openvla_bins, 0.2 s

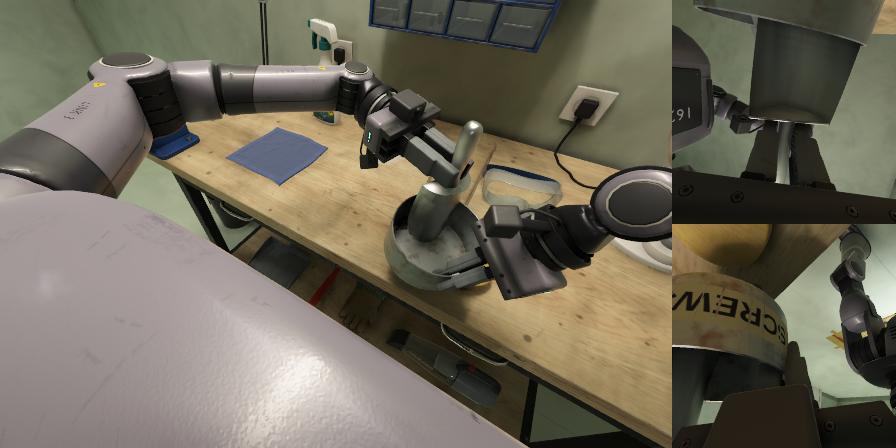R 158 77 384, -52 45 72, 19 89 -41, 8. L 148 -68 342, 59 70 -41, 81 -49 33, 17. Camera 443, 0 -67 -74

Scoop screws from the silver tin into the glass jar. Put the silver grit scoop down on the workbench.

127 122 127 147 124 131 0 129 126 117 145 125 131 0
